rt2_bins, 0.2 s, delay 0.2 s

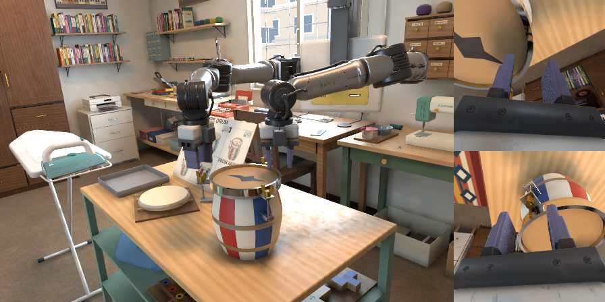R 705 -260 256, 0 0 -100, -100 10 0, 46. L 631 -62 246, 0 0 -100, -35 94 0, 40. Base. Camera 1433 201 536, -85 -44 -29, -44 89 -7

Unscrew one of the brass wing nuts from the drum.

0 128 128 128 128 128 128 130 128 128 128 128 128 128 179 128 128 128
